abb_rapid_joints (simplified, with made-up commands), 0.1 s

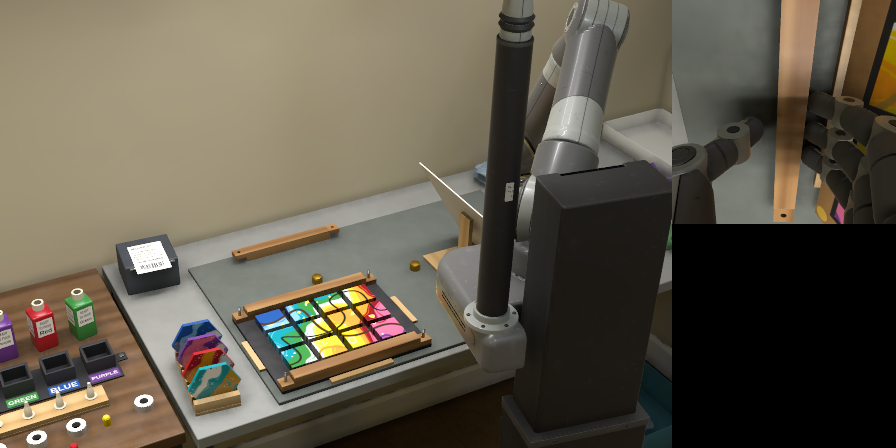R joints 39 49 23 112 -48 32 -96, 524 -164 38, 0 0 -100, -19 98 0, 38, tips 0 -32 176, 30 30 178, 0 30 178, -30 30 178. Torso joints 838. Base. Camera -1338 772 1363, 82 -23 -52, -27 -96 -1
MoveAbsJ [39.1,49.0,23.0,111.6,-47.5,31.6,-96.3], v10, fine, tool0;
g_MoveTo 38.4;
Set_thumb [0.0,-32.1,176.0];
Set_index [30.3,30.3,177.9];
Set_middle [0.0,29.7,178.2];
Set_ring [-30.3,29.7,178.1];
Set_torso [838.0];
Set_base [0.0,0.0,0.0];

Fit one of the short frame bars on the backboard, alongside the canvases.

MoveAbsJ [39.5,49.2,23.1,111.3,-47.5,31.8,-96.9], v30, fine, tool0;
g_MoveTo 38.6;
Set_thumb [0.0,-31.8,175.9];
Set_index [30.3,30.4,177.8];
Set_middle [0.0,29.5,178.1];
Set_ring [-30.3,29.5,178.0];
Set_base [-0.1,0.0,0.0];
